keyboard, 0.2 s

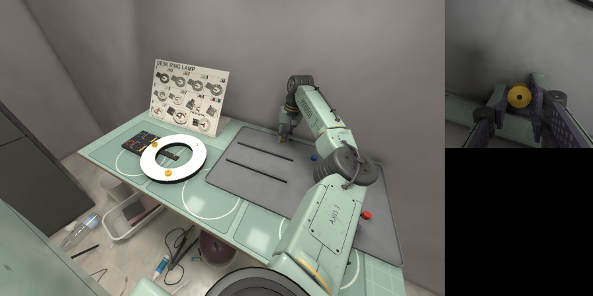R 279 496 601, -1 100 -1, -99 0 13, 22. Base. Head 28 43. Camera 523, 0 68 73, 100 0 0

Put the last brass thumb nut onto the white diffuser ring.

> r2 x10
